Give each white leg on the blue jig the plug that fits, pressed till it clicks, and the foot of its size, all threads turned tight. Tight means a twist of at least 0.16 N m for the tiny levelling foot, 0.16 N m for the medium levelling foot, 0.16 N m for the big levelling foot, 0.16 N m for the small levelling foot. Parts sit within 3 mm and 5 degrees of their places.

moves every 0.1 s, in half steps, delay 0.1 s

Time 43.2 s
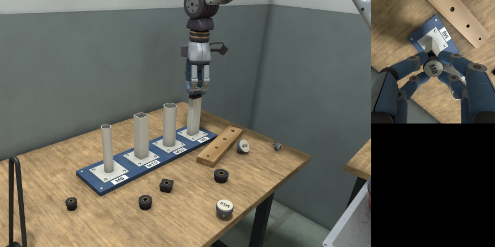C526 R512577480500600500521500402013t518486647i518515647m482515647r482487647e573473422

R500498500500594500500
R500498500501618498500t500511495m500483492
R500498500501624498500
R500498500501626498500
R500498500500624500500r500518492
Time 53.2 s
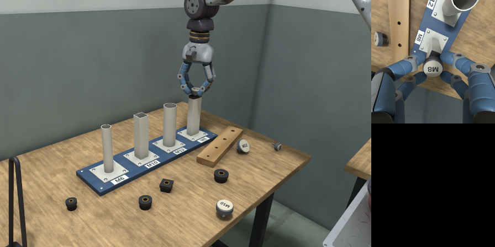C526 R512578480500600500401500511022t518481646i518519647m482519647r482481647e573473422

R500500500499374502500
R500500500497374500500
R500500500500374500500
R500500500500374500500
R500500500499376502500
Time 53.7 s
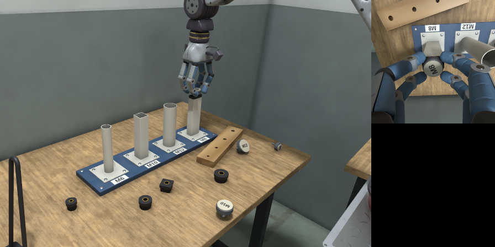C526 R512578480500600500438500422022t518481646i518519647m482519647r482481647e573473422

R500500500499382502500t500501500i500498500m500498500r500502500
R500500500500414500500t500505500i500495500m500495500r500505500
R500500500500452500500i500495500m500495500r500505500
R500500500500480500500t500505500i500495500m500494500r500505500
Rt500499500i500499500m500494500r500505500
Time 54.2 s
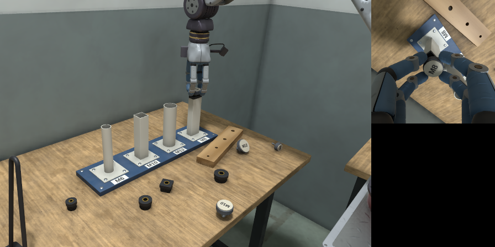C526 R512578480500600500519500402015t518485647i518516647m482516647r482485647e573473422

Rt500502499i500495498m500496498r500504498
Rt500508497i500488495m500489495r500511495
R500500500500510500500t500511496i500485494m500486494r500514494
R500500500500550500500m500487494
R500498500500594500500
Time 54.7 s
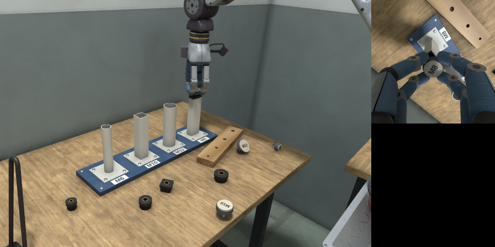C526 R512578480500600500518500402010t519487646i518513646m482513646r482487646e573473422

R500498500501618498500m500487495r500513495
R500498500501624498500t499509496i500486494m500486494r500514494
R500498500501624498500t499510495i500484493m500484493r500516493
R500498500500624500500t499512495i500483492m500483492r500518492
R500498500500624500500i500482492
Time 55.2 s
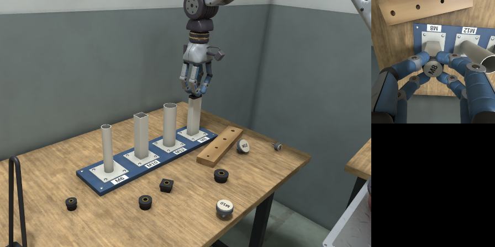C526 R512578480500600500429500430009t519488646i518512646m482512646r482488646e573473422

R500498500501624498500i500483492
R500498500501624498500
R500498500501624498500
R500498500503624500500
R500498500503624500500
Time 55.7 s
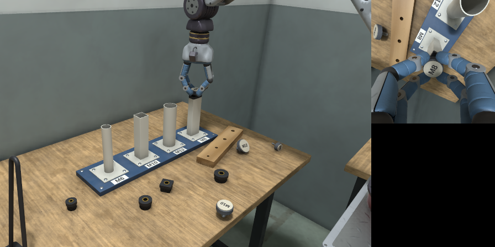C526 R512578480500600500409500541008t519488646i518512646m482512646r482488646e573473422

R500498500500626500500
R500498500500626500500
R500498500501624498500
R500498500501624498500
R500498500501624498500
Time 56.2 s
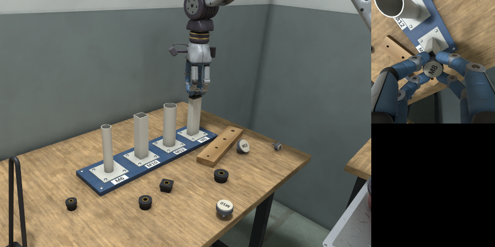C526 R512578480500600500496500600008t519488646i518512646m482512646r482488646e573474422

R500498500503624500500
R500498500501624498500
R500498500500624500500
R500498500501624498500
R500498500501624498500t500509496i500487495m500487495r500514494
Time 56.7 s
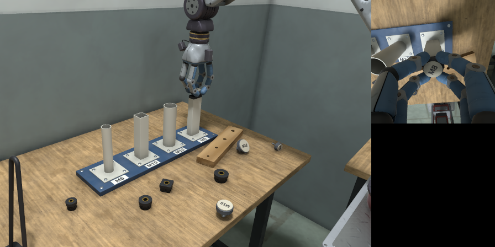C526 R512578480500600500581500558008t519488646i518512646m482512646r482488646e573473422

R500498500501626498500t500503498i500496498m500495498r500505498
R500498500500620500500t500499500i500501500m500501500r500499500
R500498500500592500500
R500498500500552500500t500499500r500499500
R500500500501482498500i500501500m500500499r500499500
